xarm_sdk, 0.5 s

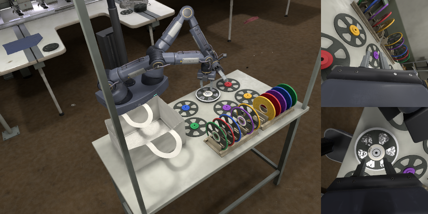R 415 315 52, -1 1 -100, 89 46 -1, 52. L 484 422 90, 88 -28 -39, 12 -66 74, 26. Base. Camera 1311 -748 1051, -62 46 -63, 66 74 -11
right.set_servo_cartesian([414.8, 315.0, 52.3, -179.6, -1.0, 117.5])
right.set_gripper_position(401)
left.set_servo_cartesian([484.1, 421.8, 89.5, 117.8, -33.3, 56.2])
left.set_gripper_position(198)
base.move(0.0, 0.0, 0.0)

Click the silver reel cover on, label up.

right.set_servo_cartesian([417.4, 328.4, 45.5, -179.9, -0.5, 120.5])
left.set_servo_cartesian([583.6, 457.6, 96.7, 130.8, -52.6, 41.7])
base.move(0.0, 0.1, 0.0)
